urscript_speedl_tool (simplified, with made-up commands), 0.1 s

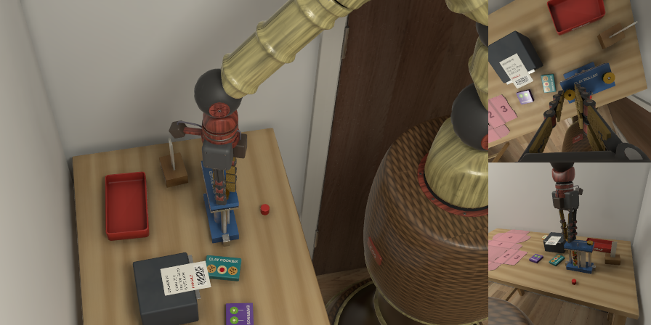R -36 1191 878, 1 100 0, 17 -1 99, 23. Camera 1359, 0 78 62, 100 0 0

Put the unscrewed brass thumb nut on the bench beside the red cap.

speedl(in_tool([-0.010, 0.005, -0.095, -0.01, -0.02, 0.08]), a=5)
rq_move(225)
